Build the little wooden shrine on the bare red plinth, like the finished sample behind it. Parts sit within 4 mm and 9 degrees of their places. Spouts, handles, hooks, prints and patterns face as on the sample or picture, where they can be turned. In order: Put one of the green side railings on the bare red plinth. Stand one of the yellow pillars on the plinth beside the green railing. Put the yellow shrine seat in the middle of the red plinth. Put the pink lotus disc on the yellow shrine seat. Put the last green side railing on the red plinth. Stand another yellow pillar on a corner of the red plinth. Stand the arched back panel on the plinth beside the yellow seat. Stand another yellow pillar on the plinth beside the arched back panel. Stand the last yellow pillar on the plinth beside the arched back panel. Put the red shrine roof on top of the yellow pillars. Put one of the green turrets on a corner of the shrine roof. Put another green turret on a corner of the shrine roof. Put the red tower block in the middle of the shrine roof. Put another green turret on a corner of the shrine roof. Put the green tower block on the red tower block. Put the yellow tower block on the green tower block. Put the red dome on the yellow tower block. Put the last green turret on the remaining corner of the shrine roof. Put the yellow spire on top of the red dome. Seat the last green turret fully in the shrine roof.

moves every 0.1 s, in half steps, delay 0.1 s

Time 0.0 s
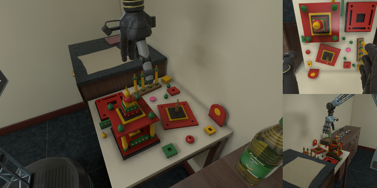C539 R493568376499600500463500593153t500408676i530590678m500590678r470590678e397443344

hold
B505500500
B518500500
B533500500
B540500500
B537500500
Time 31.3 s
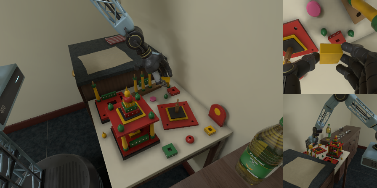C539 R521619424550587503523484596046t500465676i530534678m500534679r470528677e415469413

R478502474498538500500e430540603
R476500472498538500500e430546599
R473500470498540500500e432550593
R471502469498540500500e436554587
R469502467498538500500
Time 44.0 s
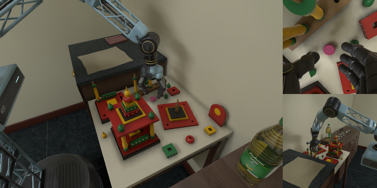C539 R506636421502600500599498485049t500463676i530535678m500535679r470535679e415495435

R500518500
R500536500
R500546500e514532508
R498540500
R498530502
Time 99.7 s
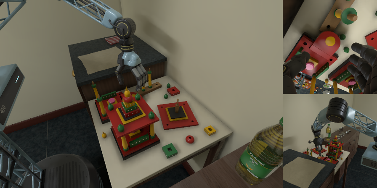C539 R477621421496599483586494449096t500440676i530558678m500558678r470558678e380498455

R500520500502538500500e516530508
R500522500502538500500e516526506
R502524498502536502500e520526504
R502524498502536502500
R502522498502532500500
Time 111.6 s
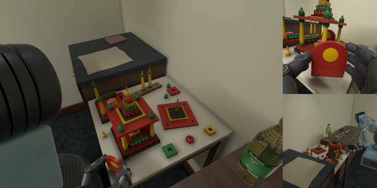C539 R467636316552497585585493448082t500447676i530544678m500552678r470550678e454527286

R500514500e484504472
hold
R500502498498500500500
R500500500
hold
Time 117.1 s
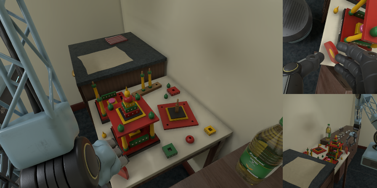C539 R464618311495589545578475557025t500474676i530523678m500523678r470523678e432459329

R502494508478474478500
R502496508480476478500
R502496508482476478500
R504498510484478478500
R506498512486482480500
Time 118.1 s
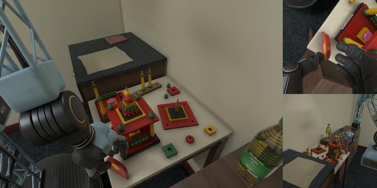C539 R468617317513596524546472584025t500474676i530523678m500523678r470523678e418447333

hold
R500500500
R500504500e506502506
R500520500
R500540500
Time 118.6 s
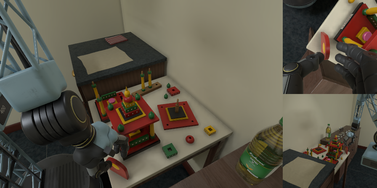C539 R468619317513596524547472584025t500474676i530523678m500523678r470523678e420448333

R500554498500502500500
R500556498
R500542500
R500526500t500502500i500499500m500499500r500498500
R498512502t500506500i500495500m500495500r500494500
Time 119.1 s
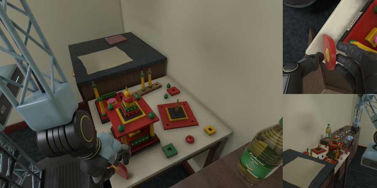C539 R468631316513596524547472584025t500475676i530523678m500523678r470523678e428456326

R500504502
R502500502t500506500i500495500m500495500r500494500
R502498502t500506500i500495500m500495500r500494500
Rt500506500i500495500m500495500r500494500
Rt500506500i500495500m500495500r500494500
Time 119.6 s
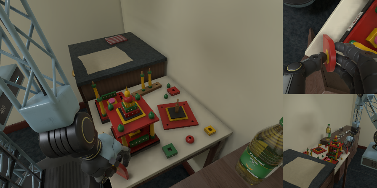C539 R468631317513596524547472584011t500482677i530516678m500516678r470515679e428456326

R500500500t500502499i500499500m500499500r500498499
Rt500506497i500498499m500498499r500497498
Rt500510495i500496498m500496498r500495497
R500496500t500512495i500495498m500495498r500494498
R500478500r500494498
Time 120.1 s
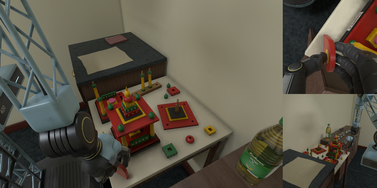C539 R468631317513596524547472584009t500483676i530515678m500515678r470514678e428456326

R500454502500502500500i500494498m500495498
R500426502500508500500e451452545
R498404502500512500500e435442555
R498396504500516500500
R498396506500518500500
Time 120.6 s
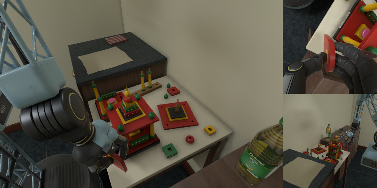C539 R468611317516596523554472579008t500483676i530515678m500514678r470514678e413443337

R498404514500518502500
R496410522500518502500
R493422536500520500500
R491434550500520500500
R489446568500520502500
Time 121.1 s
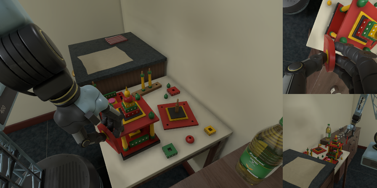C539 R467588325519596520567472569008t500483676i530515678m500514678r470514678e390431346

R489456582500522502500
R484466594502522500500
R484474598502522500500
R484482602502522500500
R484490604500522500500
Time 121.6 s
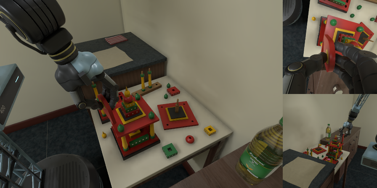C539 R463580349523596516580472554008t500483676i530515678m500514678r470514678e372426352

R482494602502520500500
R484496602502516500500
R484500604502514500500
R484506610502510500500
R484512612502506502500
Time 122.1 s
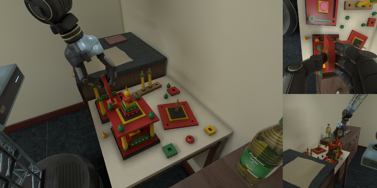C539 R459580377525596512587472541008t500483676i530515678m500514678r470514678e367425357

R486516612
R490522606
R494528594
R499538578
R503546562
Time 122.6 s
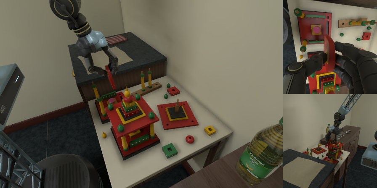C539 R456587403524596512587473541008t500483676i530515678m500514678r470514678e373428371

R507556550
R513568538
R520580526
R524590518
R524590512
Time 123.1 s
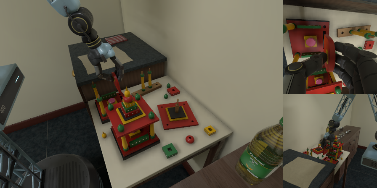C539 R460606413524596512587473541008t500483676i530515678m500514678r470514678e391438384

R520578508500500498500
R516558504
R508536502
R504520498502500500500
hold
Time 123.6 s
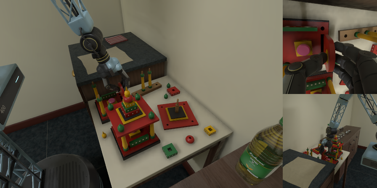C539 R463620415525596512587473541008t500483676i530515678m500514678r470514678e406446387

hold
hold
R498502498498498502500
R498506498496498506500
R500508498496498508500
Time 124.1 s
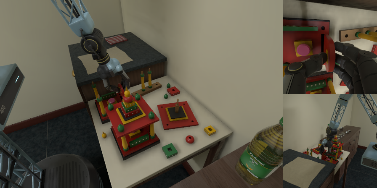C539 R463621414523597512587474541008t500483676i530515678m500514678r470514678e407447386

R502508498496498506500
R502508498496498504500
R498510500
R500514500
R500516498
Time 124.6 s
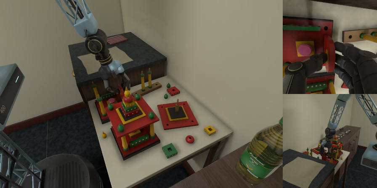C539 R463624414519598509588479543008t500483676i530515678m500514678r470514678e408449391

R500516500
R500516500
hold
hold
hold
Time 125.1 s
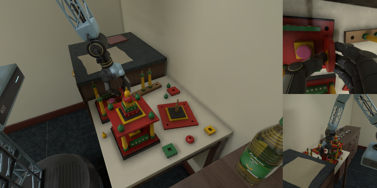C539 R463627414519598509588479543008t500483676i530515678m500514678r470514678e411451391

hold
Rt500506498i500497499m500498499r500497499
Rt500499500i500499500m500499500r500499500
R500498500i500501500m500501500r500501500
hold
Rt500500499i500501500m500501500r500501500
R500498500t500499500i500502500m500502500r500501500
R500480500t500495500i500505500m500505500r500505500
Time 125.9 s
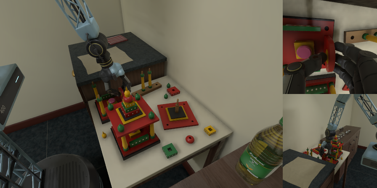C539 R463627414519598509588479543012t500481676i530517678m500516678r470516679e410451391

R500460500t500492500i500507500m500507500r500508500
R498440500500498502500t500494500i500505500m500505500
R502434502498498502500t500500499i500499500m500499500r500501500
R516440512496494500500t500500499i500501500m500501500r500501500
R532452529494488500500
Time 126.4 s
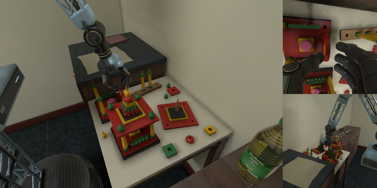C539 R464614414519598509587479545022t500476676i530521678m500521678r470522679e400444390

R551462545492482498500t500499500i500501500
R565464555490478498500
R571464561488474496500
R573466561488474496500
R567472559490476496500
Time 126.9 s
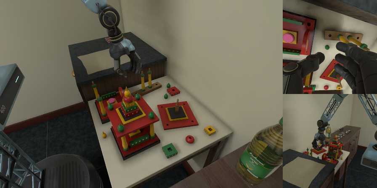C539 R481603429519598504575483564024t500475675i530523678m500523678r470523679e396447400

R559478551492480496500
R545490541494486496500
R534502529496490496500
R518512516498494498500
R506516504
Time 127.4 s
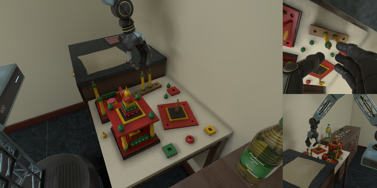C539 R492601439521598501566485574024t500475675i530523678m500523678r470523679e400453406

R500510500500498498500
hold
hold
R500500498
hold
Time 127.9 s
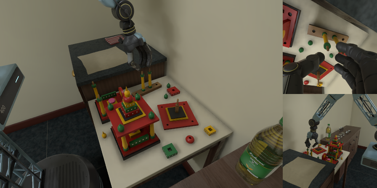C539 R492602439522598501565485575024t500475675i530523678m500523678r470523679e400453407

hold
R498516498
R498532496
R500542498
R500540500502500500500t500501501i500498500m500498500r500497500
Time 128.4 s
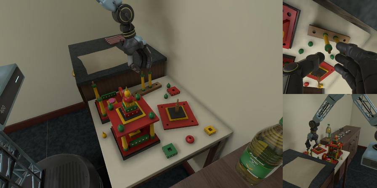C539 R492608438522598501565485574024t500475675i530523678m500523678r470523679e403456408

R498530500t500504501i500494500m500495500r500494500
R500520498t500505500m500495500r500494499
Rt500506500i500494500m500495500r500493500
R500502500t500506500i500494500m500495500r500494500
Rt500505500i500494500m500495500r500495500
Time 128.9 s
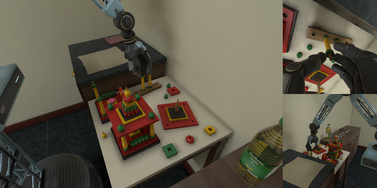C539 R492613438522598501565484574014t500480676i530516678m500517678r470516678e405458409

Rt500506500i500494500m500495500r500494500
Rt500501500i500494500m500499500r500494500
Rt500502499i500499499m500498499r500499499
Rt500504498i500499499m500497499r500499499
Rt500507497i500499498m500495498r500499498
hold
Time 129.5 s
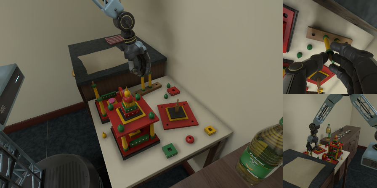C539 R491613438522598502565484574006t500486675i530509678m500515679r470509678e405458409

R500498500t500505498i500498499m500495498r500498499
R500484500i500499500
R500468498m500494498
R500460498
R496460500500502500500
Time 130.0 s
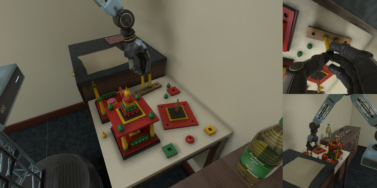C539 R491608438522598502565484574004t500487675i530507677m500515678r470507676e403455407

R478466508
R452476515500504500500
R426488521500506500500e438480519
R408496518498510500500e430480523
R404500500498510500500e434476509
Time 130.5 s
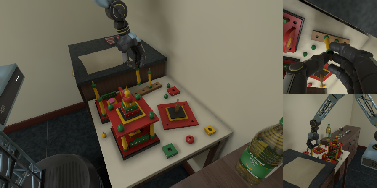C539 R480602441522598501568484572004t500487675i530507677m500514678r470507676e390449409

R414500477500508500500e442472493
R427500451500508500500
R437500441500508502500
R449500447500506502500
R467502459
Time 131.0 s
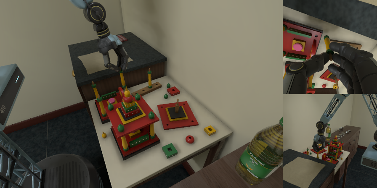C539 R459602432522597499573484566004t500487675i530507677m500514678r470507676e378442404

R482506478
R494510492
R500508498
hold
hold
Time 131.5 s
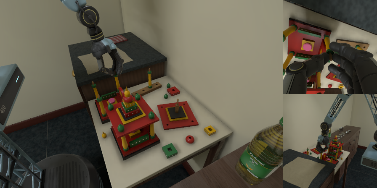C539 R456604428522598499574484566004t500487675i530507677m500514678r470507676e378441403

R500508500496502502500
R502514500494502504500
R502518502
R502516500
R500518500500500500500
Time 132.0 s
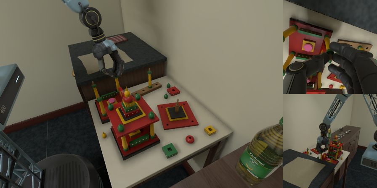C539 R456606428520598496574487566004t500487675i530507677m500514678r470507676e380444406

R500520500
R500522500
R500524498
R500518500t500502500m500493497
Rt500503499m500494498
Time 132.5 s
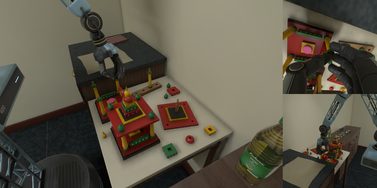C539 R456610428520598496574487565004t500489674i530507677m500516678r470507676e382446408

hold
R500512500
Rt500502500m500495499
R500504500t500501500m500498500
R500496500t500499500m500500501
R500496500i500501500m500501500r500501500
R500494500t500499500i500502500r500502500
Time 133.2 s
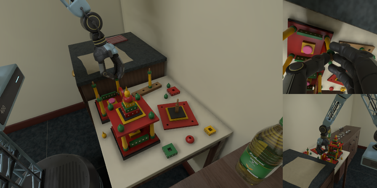C539 R456610428520598496574487566006t500488674i530507677m500517679r470507676e381446408

R500478500t500499500m500501499
R502460500t500496500i500504500m500503499r500504500
R506454502t500490501i500510501m500506500r500510501
R518460506500502500500t500489501i500512501m500506500r500512501
R544472517500504500500t500492501i500510501r500510501
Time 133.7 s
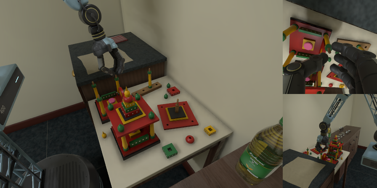C539 R458601429520598496575487565019t500480674i530516677m500522678r470516677e378442404

R568486525500506500500t500495501m500501500r500506501
R587494532500506500500m500499500
R595496536502508498500
R597498536502508498500i500501500r500501500
R595500536502508498500e547544537
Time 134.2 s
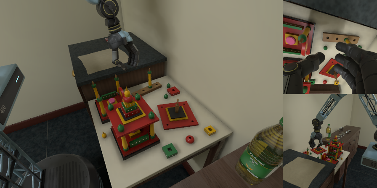C539 R480599437520598495579487560024t500476675i530522678m500523678r470522678e389450410

R593502536502508496500e545546535
R587504534502508496500e546546529
R574508527
R556510521502502498500
R530514511502502498500
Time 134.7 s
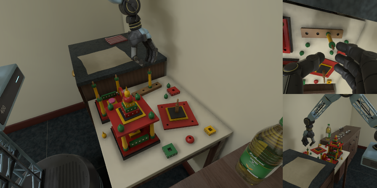C539 R501600445521598495582485556024t500476675i530522678m500522678r470522678e400461417

R512514504
R504510500
hold
hold
R498500500
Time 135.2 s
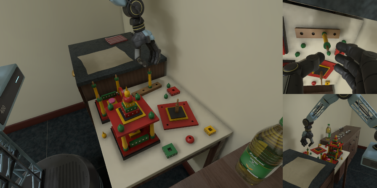C539 R503602446522598495582485555024t500476675i530522678m500522678r470522678e402463418

hold
R500500500
R500508498
R496524498
R496536500
